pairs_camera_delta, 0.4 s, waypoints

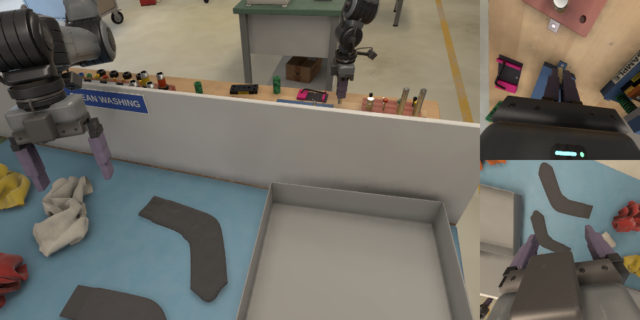R -267 24 526, 13 88 46, -98 18 -6, 94. L 358 -236 1152, 10 74 66, -8 67 -74, 11. Base. Camera 727, -9 -74 -66

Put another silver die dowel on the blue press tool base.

R: position x=+0 y=+0 z=+0 | L: position x=-130 y=-18 z=+49 rotation rx=-0.1 ry=+0.1 rz=+0.1 grip=-11 | base forward=+0 left=+0 turn_left=+0.0
